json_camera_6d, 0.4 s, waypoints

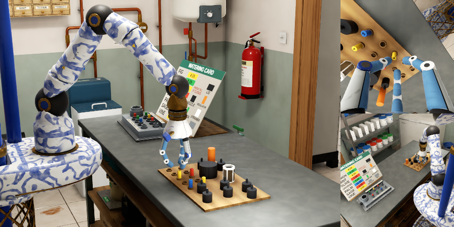R 25 159 1602, 1 96 26, -60 -20 77, 28, tips 0 -22 147, 19 11 147, -19 11 146. Base. Camera 620, -2 -97 -25
{"arm": {"position": [0.025, 0.159, 1.602], "rotation": [-0.797, 0.169, -0.580, -0.604, -0.204, 0.771], "gripper": 0.028, "thumb": [0.000, -0.022, 0.147], "index": [0.019, 0.011, 0.147], "middle": [-0.019, 0.011, 0.146]}, "base": [0.000, 0.000, 0.000]}

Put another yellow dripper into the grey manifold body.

{"arm": {"position": [0.027, 0.167, 1.594], "rotation": [-0.807, 0.160, -0.568, -0.590, -0.198, 0.783], "gripper": 0.028, "thumb": [0.000, -0.021, 0.146], "index": [0.019, 0.011, 0.147], "middle": [-0.018, 0.011, 0.147]}, "base": [0.000, 0.000, 0.000]}
